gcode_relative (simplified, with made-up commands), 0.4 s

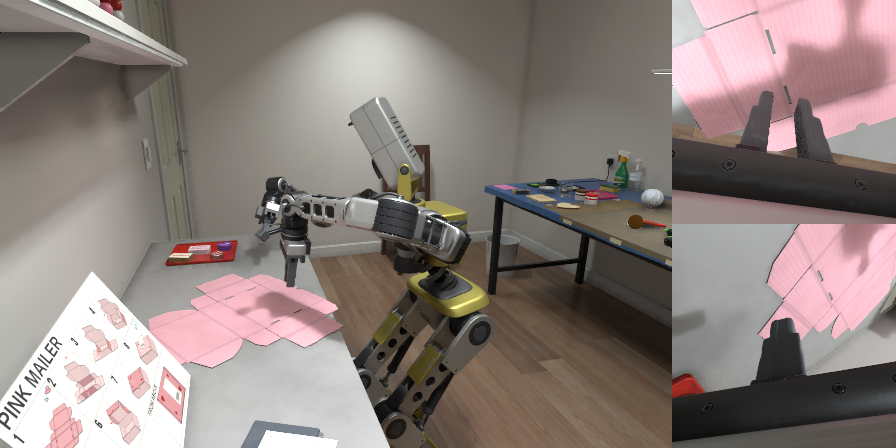R 430 -278 903, 42 49 -76, -3 85 53, 0. L 441 79 909, 11 -8 -99, -12 -99 7, 22. Base. Camera 728 1129 1390, -36 -89 -29, -93 38 -2

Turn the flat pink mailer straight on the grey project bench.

T1 G91 G1 X68.5 Y65.7 Z-8.6 A-4.1 B5.6 C-1.3 S0.5
T2 G91 G1 X11.3 Y33.4 Z-32.3 A-1.2 B-2.3 C-1.8 S0.0
